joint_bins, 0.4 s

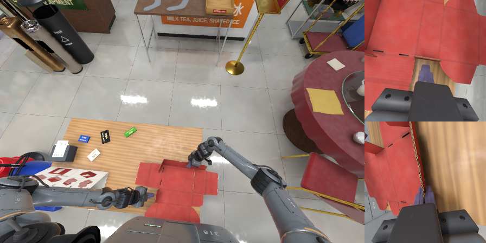R joints 27 20 -69 68 -67 -15 32, 252 -37 849, -40 39 -83, 90 1 -44, 7. L joints 19 62 -110 112 2 -20 5, 52 184 879, -3 -48 -88, -100 5 0, 0. Torso joints 661. Base. Head 6 69. Camera 216 6 1768, 36 4 -93, 10 -100 0

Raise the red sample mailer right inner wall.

128 128 128 128 128 128 128 0 127 153 130 103 126 179 121 1 128 128 128 128 128 128
